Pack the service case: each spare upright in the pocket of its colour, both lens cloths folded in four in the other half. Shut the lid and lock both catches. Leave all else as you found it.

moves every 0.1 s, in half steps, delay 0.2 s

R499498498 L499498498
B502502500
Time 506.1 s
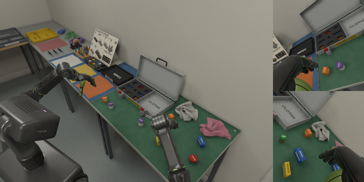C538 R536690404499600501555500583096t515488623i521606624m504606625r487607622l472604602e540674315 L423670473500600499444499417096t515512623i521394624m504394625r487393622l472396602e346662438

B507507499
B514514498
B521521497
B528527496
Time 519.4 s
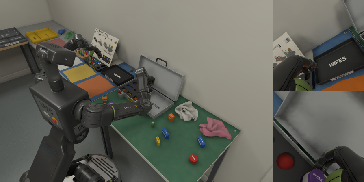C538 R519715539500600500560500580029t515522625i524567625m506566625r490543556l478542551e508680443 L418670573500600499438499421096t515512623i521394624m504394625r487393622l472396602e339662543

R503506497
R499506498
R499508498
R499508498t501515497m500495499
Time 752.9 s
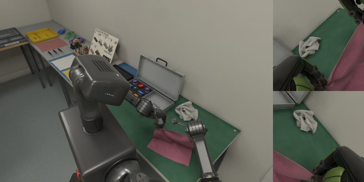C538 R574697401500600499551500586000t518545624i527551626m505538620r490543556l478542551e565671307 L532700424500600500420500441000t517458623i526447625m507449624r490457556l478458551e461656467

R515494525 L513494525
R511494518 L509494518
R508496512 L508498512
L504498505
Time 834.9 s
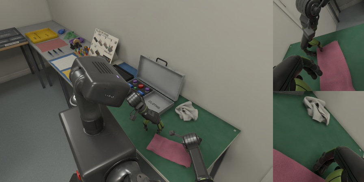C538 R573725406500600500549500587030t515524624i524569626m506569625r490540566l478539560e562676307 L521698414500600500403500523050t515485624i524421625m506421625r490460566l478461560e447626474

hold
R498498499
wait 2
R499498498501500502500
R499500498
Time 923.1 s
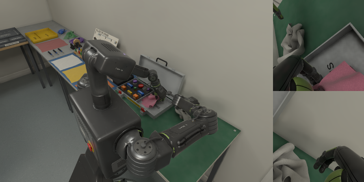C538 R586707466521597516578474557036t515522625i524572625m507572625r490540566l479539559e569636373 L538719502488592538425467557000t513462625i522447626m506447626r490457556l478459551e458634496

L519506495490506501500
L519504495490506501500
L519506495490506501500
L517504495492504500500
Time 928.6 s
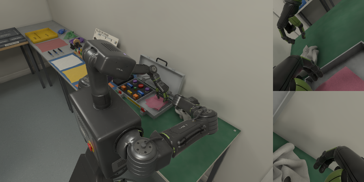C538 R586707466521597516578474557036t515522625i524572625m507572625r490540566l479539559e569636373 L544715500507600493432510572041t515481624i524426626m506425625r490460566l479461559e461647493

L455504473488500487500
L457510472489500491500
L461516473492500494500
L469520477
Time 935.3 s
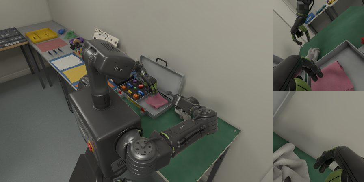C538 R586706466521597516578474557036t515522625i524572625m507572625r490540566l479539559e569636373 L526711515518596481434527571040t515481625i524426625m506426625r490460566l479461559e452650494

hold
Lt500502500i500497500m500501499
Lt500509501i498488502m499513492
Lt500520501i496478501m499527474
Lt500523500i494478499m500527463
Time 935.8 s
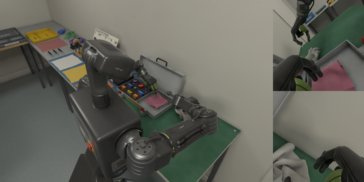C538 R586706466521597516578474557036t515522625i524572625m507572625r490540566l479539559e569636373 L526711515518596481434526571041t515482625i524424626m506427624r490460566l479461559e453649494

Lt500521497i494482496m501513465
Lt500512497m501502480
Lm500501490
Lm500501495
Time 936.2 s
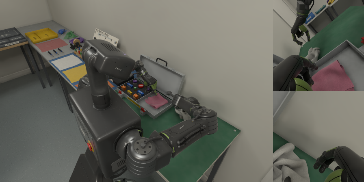C538 R586706466521597516578474557036t515522625i524572625m507572625r490540566l479539559e569636373 L526711515518596481434526571067t515509624i517397625m506456582r490460566l479461559e453649494

hold
hold
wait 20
L498498494501492502500t500490502i499510502
L498496494501486502500t500483502i499519502
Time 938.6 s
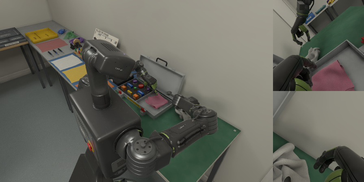C538 R586706466521597516578474557036t515522625i524572625m507572625r490540566l479539559e569636373 L526711515518596481434526571072t515512623i516394623m506456575r490460566l479461559e453649494

L496496493501480504500t500484501e467488507
L498494492501474504500t500489500i500512500
L497494490503470503500t500489500i500511500
L497496490503468503500t500495500i500503500m500500499
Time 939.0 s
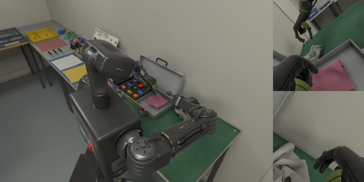C538 R586707466521597516578474557036t515522625i524572625m507572625r490540566l479539559e569636373 L526711515518597483428525565048t515497625i515411626m506456575r490460566l479461559e447648495

L497496490501468504500t501486499i501511499m500500497r500500499l500500499
L498496492501470504500t500497500i500504500m501500500r500500501l501500500
L497496490501470504500t500497500m500500501
L497496490501468504500t500494499i500507499m500500501r499500500
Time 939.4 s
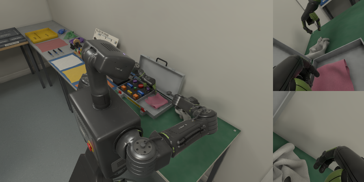C538 R586706466521597516578474557036t515522625i524572625m507572625r490540566l479539559e569636373 L526711514518598488414521546032t515486625i515421625m506456573r490460565l479461559e437645496

L497496490503468503500t500499500i500499500r499500500
L498494492504470505500t500501500i500498500
L498494492502470506500
L500496492501468504500
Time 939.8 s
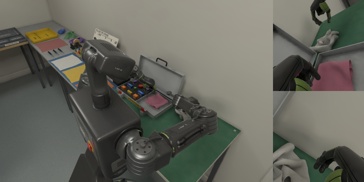C538 R586706466521597516578474557036t515522625i524572625m507572625r490540566l479539559e569636373 L525711513517598494405518526022t515479624i515428625m506456574r490460566l479461559e430642496

L499498490501468504500t500501500e492474502
L499496490501468504500e501474504
L500496492501468504500e503476503
L498500492501468504500
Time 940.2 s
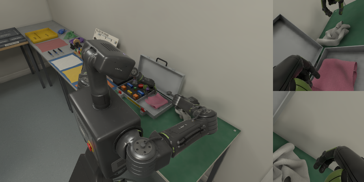C538 R586707466521597516578474557036t515522625i524572625m507572625r490540566l479539559e569636373 L525711512514599498401514503027t515482624i515424625m506456574r490460566l479461560e427637496

L498502494499468504500
L501504496497468505500
L501506496497468503500
L501506498499468502500
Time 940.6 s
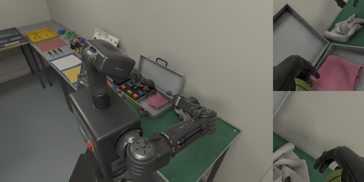C538 R586706466521597516578474557036t515522625i524572625m507572625r490540566l479539559e569636373 L525711511511599502402511483027t515483624i515424625m506456574r490460566l479461560e427634497

L501506498499468502500
L501506498499468502500
L501506496499468504500
L501504498499468502500
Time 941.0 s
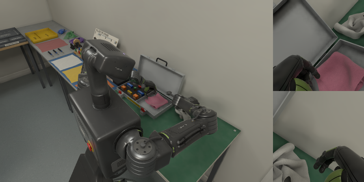C538 R586707466521597516578474557036t515522625i524572625m507572625r490540566l479539559e569636373 L525713511508600502408508461027t515483624i515424625m506456574r490460566l479461560e428637497

L499504498499470502500
L499506498499470502500
L499508496497468505500
L501506498497468505500e530506502
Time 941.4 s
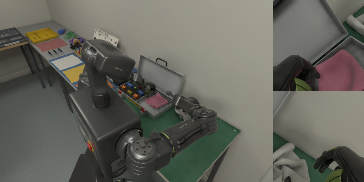C538 R586707466521597516578474557036t515522625i524572625m507572625r490540566l479539559e569636373 L525715511505600502422506438027t515483624i515424625m506456574r490460566l479461560e431640497

L501506498499468504500
L501504498499470502500
L499506496499474502500
L499504498499478502500
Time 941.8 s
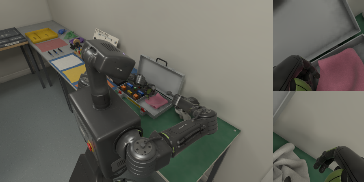C538 R586707466521597516578474557036t515522625i524572625m507572625r490540566l479539559e569636373 L525717511502600501438502421027t515483624i515424625m506456574r490460566l479461560e436641497

L499502498499482502500
L501500496499488502500
L499500496501494502500
L499498498
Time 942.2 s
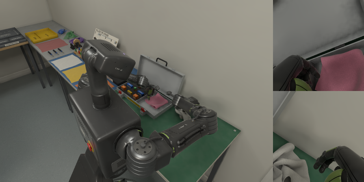C538 R586706466521597516578474557036t515522625i524572625m507572625r490540566l479539559e569636373 L525718511500600500453500412027t515483624i515424625m506456574r490460566l479461560e440643497

hold
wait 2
L498500499500498500500
L496504499
L494510502500496500500
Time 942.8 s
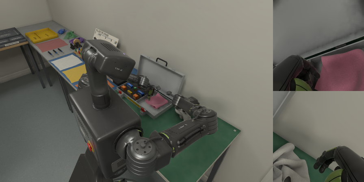C538 R586706466521597516578474557036t515522625i524572625m507572625r490540566l479539559e569636373 L525718511500600500455500411027t515483624i515424625m506456574r490460566l479461560e441644497

L495512504499496498500
L495514504499496498500
L493512504502494499500
L494510502
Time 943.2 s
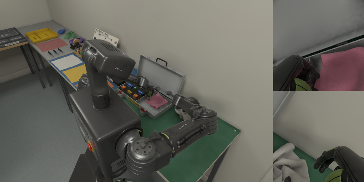C538 R586706466521597516578474557036t515522625i524572625m507572625r490540566l479539559e569636373 L524721512500600499458500409027t515483624i515424625m506456574r490460566l479461560e441645496

L498506501500498500500
hold
hold
hold
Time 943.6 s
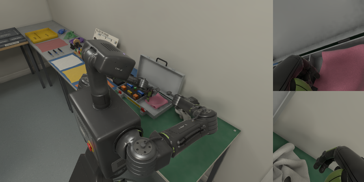C538 R586706466521597516578474557036t515522625i524572625m507572625r490540566l479539559e569636373 L523724513500600500460500408027t515483624i515424625m506456574r490460566l479461560e441646496

hold
hold
L499496498
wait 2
L499498498
L499502498
L499506496
L497506497
L498506499
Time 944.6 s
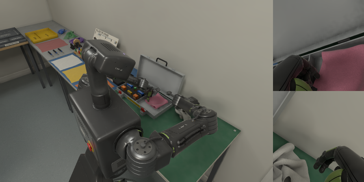C538 R586706466521597516578474557036t515522625i524572625m507572625r490540566l479539559e569636373 L524724513500600500460500408027t515483624i515424625m506456574r490460566l479461560e441646496

L498506499
L499508498
L499508498
L499496496
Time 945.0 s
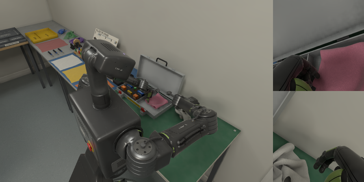C538 R586706466521597516578474557036t515522625i524572625m507572625r490540566l479539559e569636373 L523726513500600500460500408027t515483624i515424625m506456574r490460566l479461560e441647496

hold
hold
hold
hold
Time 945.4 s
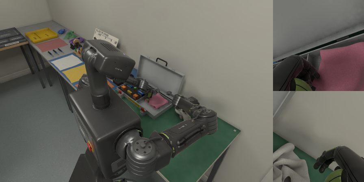C538 R586707466521597516578474557036t515522625i524572625m507572625r490540566l479539559e569636373 L523726513500600500460500408028t515483624i515424625m506456574r490460566l479461560e441647496

hold
Lt500494500i500505500
L499498496t500488500i500511500
L496500493t500488500i500511500
L495500491t500495500i500506500
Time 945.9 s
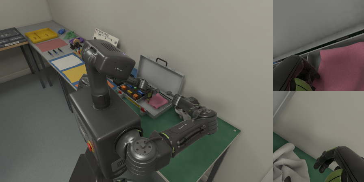C538 R586706466521597516578474557036t515522625i524572625m507572625r490540566l479539559e569636373 L523726513500600500460500408024t515480624i515426625m506456574r490460566l479461560e441647496

L495500491t501489497i502512497m500500499r500500499l500500499
L495500491t502477492i504523492m500500497r500500497l500500497
L495500491t503471489i505528488m500500497
L498498492i503519491m500500497r500500497l501500497
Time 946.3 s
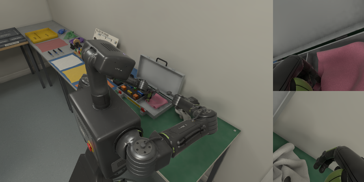C538 R586706466521597516578474557036t515522625i524572625m507572625r490540566l479539559e569636373 L523726511500600500460500408004t515467623i516440624m506457573r490460565l479461559e441647496

L497498490m500500497r500500497
L497498490t503482492i504518492m500500497l501499498
L497500490t502484494i502516494m500500497r500500497l500500498
Lt502487496i502513496m500500497l500500498
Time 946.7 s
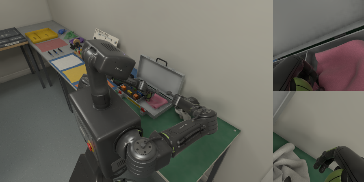C538 R586707466521597516578474557036t515522625i524572625m507572625r490540566l479539559e569636373 L522726510500600500460500408000t515460622i517445622m506456569r490460561l479461555e441648496

L499500496t502491497i502510497m500500497r500499497l500500498
L499502496t501494498i501507498m500500497l500499498
Lt501496499i501504499m500500497r500499498
Lt500498500i500502500m500499498r500499499l500499499
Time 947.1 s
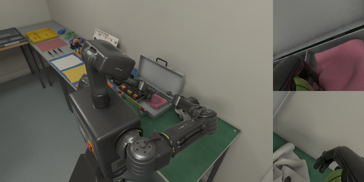C538 R586706466521597516578474557036t515522625i524572625m507572625r490540566l479539559e569636373 L522726510500600500460500408000t515461622i517445624m507456565r490460558l478460553e440648496

Lt500500501i500500501m500499500r500498500l500499500
L499498498500500500500t500502501i499499501m500500503r500499502l501500502
L499496496m500501505r500500503l501501503
L499496496m500501505r500501504l501501503
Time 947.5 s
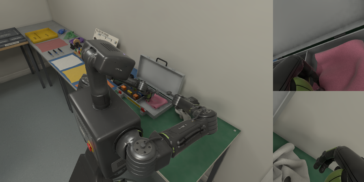C538 R586706466521597516578474557036t515522625i524572625m507572625r490540566l479539559e569636373 L522726510500600500460500408000t515462623i516445624m507455564r490458557l478459552e440648496

L499492496501500502500i500499500m500500504r500501503l500501503
L499490498m500500503r500501503
Li500499500l500500502
Lm500500502r500500502
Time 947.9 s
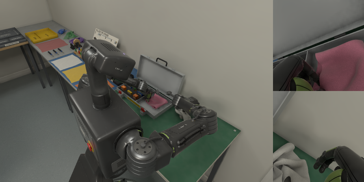C538 R586707466521597516578474557036t515522625i524572625m507572625r490540566l479539559e569636373 L522726509500600500460500408000t515463624i516444625m507456569r490459561l479460555e440647496

L499496496l500500501
hold
L499496498t500501500i500499500m500500501r500500501l500500501
L500494500t500504501i499496501
L499492502t500509501i499491501m500500502r500500501
L497490503t500512500i499489500r500500501l500500501
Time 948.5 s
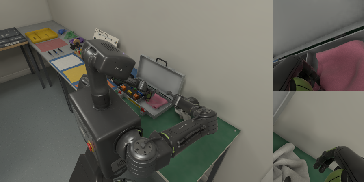C538 R586706466521597516578474557036t515522625i524572625m507572625r490540566l479539559e569636373 L522725509500600500460500408000t515464624i516443625m507456572r490459564l478460558e440647496

L497488503t500509500i499491500r500500501
L497486505i500495500
L497486505499500498500l501501501
L497486503
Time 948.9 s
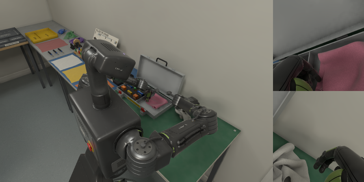C538 R586706466521597516578474557036t515522625i524572625m507572625r490540566l479539559e569636373 L522723510500600500460500408016t515475624i515432625m507456574r490459565l478460559e439646496

L498486501
L498484499
L499484498
L499484498
